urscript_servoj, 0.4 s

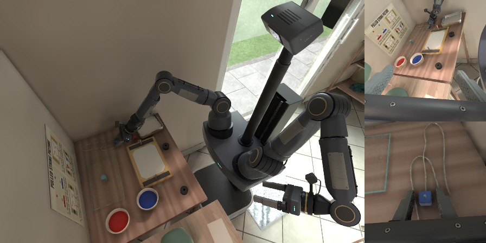R joints 13 58 -15 82 142 12 22, 674 -371 861, 72 -5 -70, -7 -100 0, 38. L joints 46 -23 -25 119 37 99 20, 215 315 1213, 56 -71 -44, -80 -32 -51, 110. Torso joints 576. Base. Camera 585 414 1891, -27 -58 -77, -91 41 2
servoj([0.2230, 1.0110, -0.2674, 1.4242, 2.4741, 0.2158, 0.3857]) # right
rq_move(167) # right
servoj([0.7946, -0.3952, -0.4340, 2.0838, 0.6441, 1.7290, 0.3439]) # left
rq_move(0) # left
set_torso([0.576])
set_base([0.000, 0.000, 0.0000])

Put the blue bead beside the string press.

servoj([0.2249, 1.0103, -0.2650, 1.4244, 2.4745, 0.2148, 0.3831]) # right
rq_move(255) # right
servoj([0.7944, -0.3942, -0.4347, 2.0847, 0.6439, 1.7280, 0.3417]) # left
set_base([0.000, 0.000, 0.0001])
